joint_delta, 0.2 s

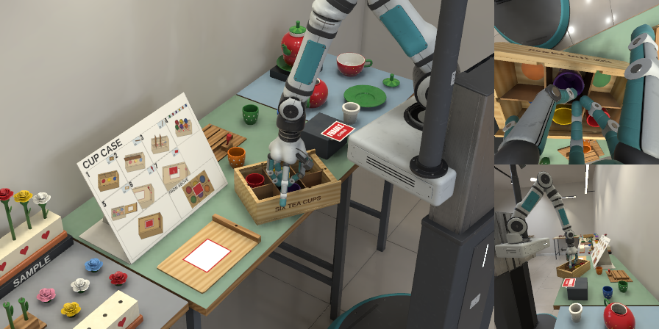R joints -39 29 134 4 13 12, 353 240 80, 4 5 -100, 92 39 6, 10, tips 0 -12 146, 108 -35 134, 8 11 147, -7 11 146, -108 -35 133. Torso joints 753. Base. Camera -849 1550 1435, 58 -56 -59, -70 -71 -1

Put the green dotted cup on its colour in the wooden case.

R500466508494527506501t500500500i505499496m500500500r500500500l497499497 B500500500
